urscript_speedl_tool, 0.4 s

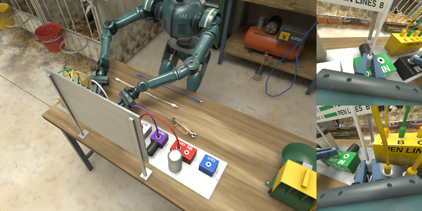R -431 986 941, -14 37 -92, -99 -1 14, 14. L -309 984 823, -80 37 -47, -51 0 86, 14. Base. Camera 1889, -5 76 65, 100 6 0

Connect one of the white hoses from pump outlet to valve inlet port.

speedl(in_tool([-0.011, 0.001, 0.010, 0.00, -0.11, 0.00]), a=5) # right
rq_move(254) # right
speedl(in_tool([-0.013, 0.000, 0.010, 0.01, -0.11, -0.01]), a=5) # left
rq_move(254) # left
set_base([-0.001, 0.000, 0.000])
